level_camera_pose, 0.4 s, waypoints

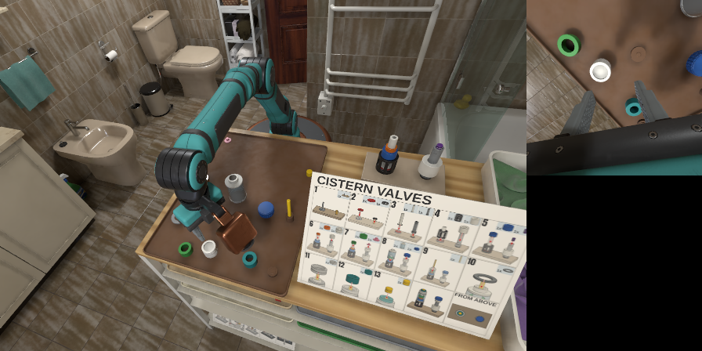R -207 621 388, 0 100 1, 67 -1 74, 56. Base. Camera 737, -8 74 66, 99 11 0
R448655347500600501567499574056 B500500500

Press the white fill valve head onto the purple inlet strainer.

R442665344500600500567500574056
